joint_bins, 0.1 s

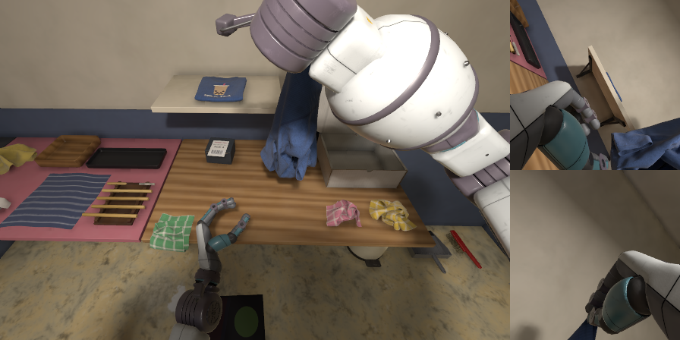R joints 89 30 -53 130 -11 -107 55, 692 -101 1440, 81 -25 -52, 50 -15 85, 0, tips 20 50 153, 29 61 154, 6 60 154. L joints -4 3 -12 118 21 6 71, 561 53 971, 66 -72 22, -73 -68 -7, 44, tips 21 -26 153, 30 -91 155, 6 -90 154. Torso joints 524. Base. Head 0 43. Camera 165 0 1503, 73 0 -68, 0 -100 0

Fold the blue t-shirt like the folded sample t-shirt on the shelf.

128 128 128 128 128 128 128 0 128 128 128 128 128 128 128 128 128 128 126 128 126 122 134 121 95 128 128 128 128 128 128 128 128 128 128 128 128 128 128 128
